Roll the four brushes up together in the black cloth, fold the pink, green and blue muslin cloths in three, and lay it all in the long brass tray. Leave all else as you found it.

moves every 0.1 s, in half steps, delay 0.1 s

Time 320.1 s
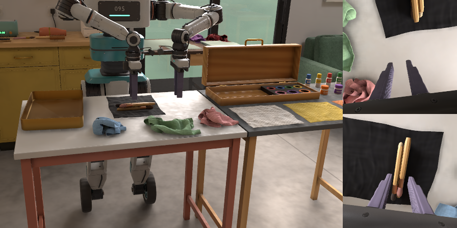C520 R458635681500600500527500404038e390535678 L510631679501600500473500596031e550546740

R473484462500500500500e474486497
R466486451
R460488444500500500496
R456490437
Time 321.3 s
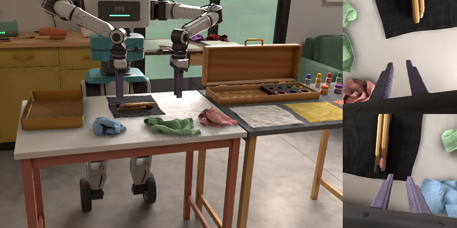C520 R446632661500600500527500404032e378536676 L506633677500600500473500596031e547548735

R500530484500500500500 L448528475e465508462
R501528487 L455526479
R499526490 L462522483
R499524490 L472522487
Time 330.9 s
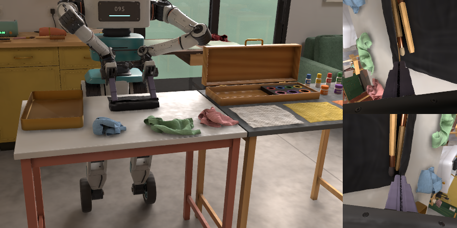C520 R437642683521567429518426435001e394552678 L482641696521567429483574565002e536569729

R496504509504500501500 L497506511504500501500
R496506509504500501500 L496506509504500501500
R496506509504500501500 L498506507504500501500
R497504505504500501500 L500504506505500503500
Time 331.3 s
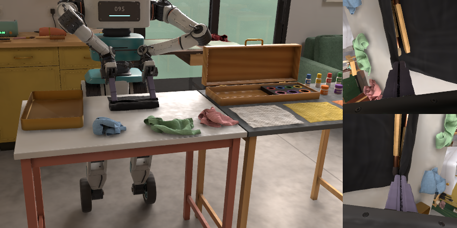C520 R437643685521570432519429432001e393552678 L481643698520570432482571568002e536569729

hold
R500500500
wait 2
R500500500500502500510 L500500500499500498510
R500500500500502500508 L500500500499500498508
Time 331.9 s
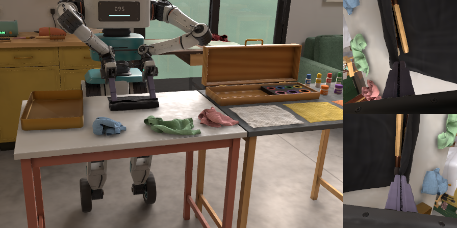C520 R437643685521571432519429432001e393552678 L481643699520571432481571568002e537569729

hold
hold
L500500500500500500497
hold
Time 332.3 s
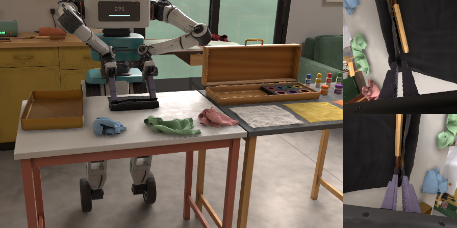C520 R437643685520571432518429432009e393552678 L481643699520571432482571568004e536569729

R500500500500498500508 L500500500500500500514
hold
hold
hold
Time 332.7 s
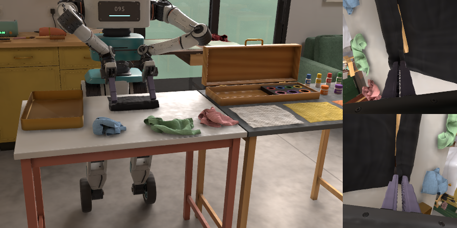C520 R437643685521571432519429432017e393552678 L481643699520571432482571568016e536569729

hold
hold
R500500500500502500509 L500500500501500502509
hold
hold
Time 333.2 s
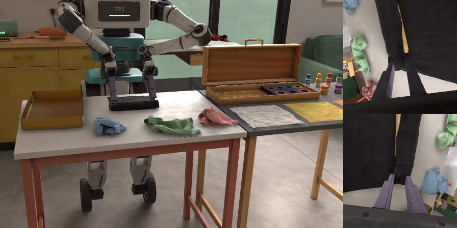C520 R437643685520571432518429432026e393552678 L481643699520571432481570569027e537569729

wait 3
R501500502 L499500502
R500498506504498501500 L497498505504500501500e495492495
R497494511507498502500 L497494511507500502500
R493490514507500502500 L496490516507500502500
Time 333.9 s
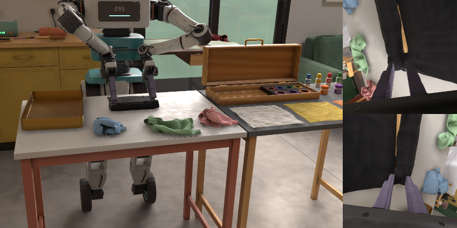C520 R437642686520572434519431430026e392550678 L481642699520572434481569570027e537567729

R494490518507500502500 L495490520509500502500
R495488520507500502500 L494488518509500502500
R494486518512500505500 L494486516511500503500
R493486514520500507500 L496484516518498506500
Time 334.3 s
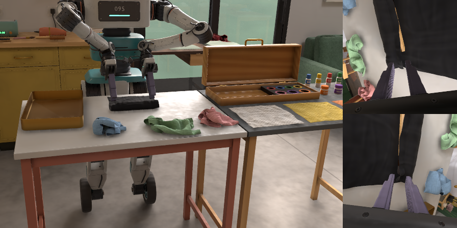C520 R435640690519576438520435426026e390548677 L480640704518577439480564574027e538566729

R495484514525500508500e463452493 L496484516524500506500
R495482514527500507500 L495484514527500507500
R497478513527500507500 L497480513527500509500
R497476513527500507500 L497476513525500508500
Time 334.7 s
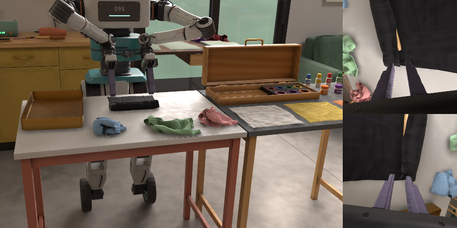C520 R434636693514587454524452416026e381538676 L479636707514588454477548584027e543558732

R497476513525500508500 L497476511525500508500
R497474513525500508500 L497474511527500507500
R497472511527500507500 L497472513527500507500
R495470512527500507500 L495472514527500507500
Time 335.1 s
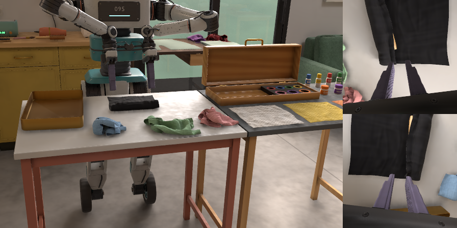C520 R434630696509596472526470408026e372531677 L478630709509596472475529592027e546551735

R496476509520500507500 L496476509520500507500e506476507
Le503484503
R500498500 L501498502
hold
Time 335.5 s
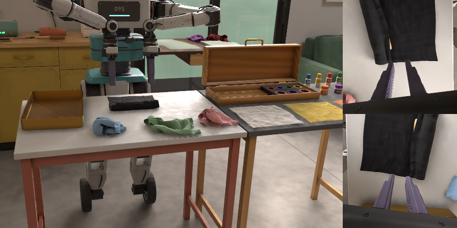C520 R433627698505598483527482405026e369529677 L478626711505598483474517595027e547547736

hold
R496516524504500501500 L495516522504500501500
R492530548509500504500 L493530545509500504500
R492532554511502503500e524522496 L491534550511500503500
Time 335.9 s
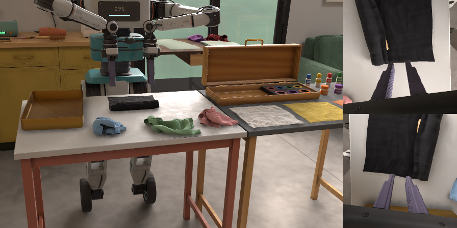C520 R432630703504599487527486405026e371532676 L477630716504599487474514595027e547550736

R492532550511502503500e519520495 L491532546511500503500
R491532544511500503500 L492530541511500503500
R492530539511500503500 L493530537511500503500
R494530533511500503500 L494530533511502503500
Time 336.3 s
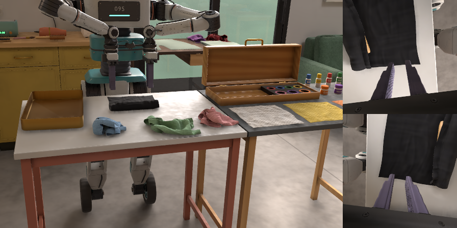C520 R430637713501600495526495404026e375537676 L475636725502600495473505596027e547555736

R497530526511500503500 L495530526511502503500
R497528519 L496528518507500502500
R496528518 L498528515
R496528516 L497528513
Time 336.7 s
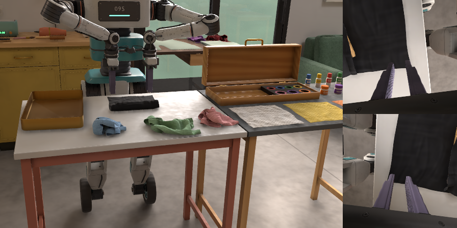C520 R430643718500600500526500404026e377543675 L474643730500600500474500597027e547559737

R497528511 L497528511
R498524507 L498524509
R498520507 L500520506
R501514504 L499516502
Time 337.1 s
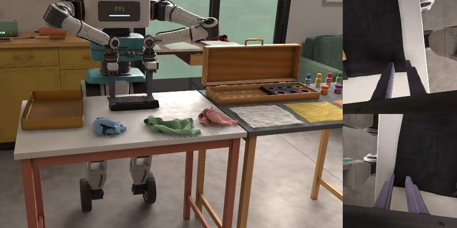C520 R429648720500600500526500404026e379547675 L474648732500600500474500597027e547563738

R500512500 L500512500
R499508498 L499506498
R499504498 L500504500
R499504498
hold
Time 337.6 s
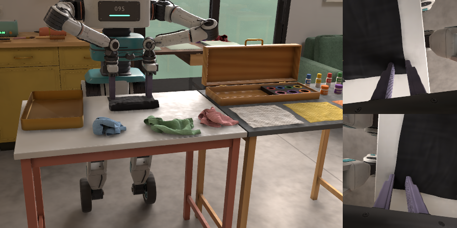C520 R429650720500600500526500404026e379549675 L474650732500600500474500597027e546564737

hold
R499504498500500500494 L501504498500500500493
R501504496
R500504494500500500493 L501504496
R500504494500502500493 L502504493
R500504494 L502504493500500500493
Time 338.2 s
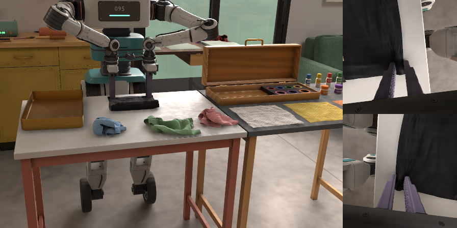C520 R429650719500600500526500403013e379548675 L474650731500600500474500597013e546564737

R500504494500500500495 L502504493
R502504493 L503504495500500500495
R500504494500500500497 L502504493
R500504494 L503504495500500500497
